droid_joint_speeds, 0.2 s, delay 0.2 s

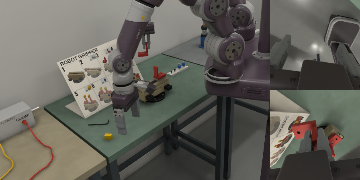R joints 2 29 31 69 -1 51 64, 529 -203 226, 1 -1 -100, -91 -42 -1, 14. L joints 43 21 21 107 0 31 -43, 323 433 207, 0 0 -100, 0 -100 0, 94. Torso joints 837. Base. Camera -99 1131 764, 42 -77 -47, -90 -42 -12

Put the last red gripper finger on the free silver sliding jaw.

[-0.56, -0.04, 0.16, 0.17, -0.01, -0.27, -0.35, 1.00, 0.00, 0.00, 0.00, 0.00, 0.00, 0.00, -0.01, 0.00, 0.000, 0.000, 0.000, 0.00]
